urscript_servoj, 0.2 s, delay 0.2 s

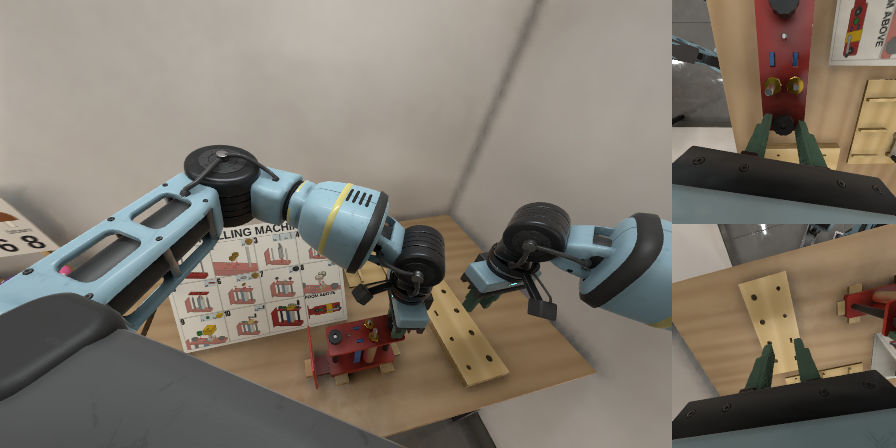R joints 101 40 -91 105 -94 87 -146, 464 -179 181, 1 1 -100, -51 86 1, 28. L joints 108 9 -104 101 -89 76 -161, 383 -23 154, -1 0 -100, 96 29 -1, 34. Torso joints 485. Base. Camera 135 26 616, 72 24 -65, 31 -95 0
servoj([1.7617, 0.7035, -1.5891, 1.8250, -1.6422, 1.5105, -2.5508]) # right
rq_move(189) # right
servoj([1.8881, 0.1574, -1.8214, 1.7629, -1.5523, 1.3250, -2.8181]) # left
rq_move(177) # left
set_torso([0.485])
set_base([0.000, 0.000, 0.0000])

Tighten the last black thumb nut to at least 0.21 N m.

servoj([1.7653, 0.7045, -1.5873, 1.8278, -1.6413, 1.5125, -2.5493]) # right
servoj([1.9043, 0.1530, -1.8328, 1.7689, -1.5500, 1.3177, -1.9793]) # left
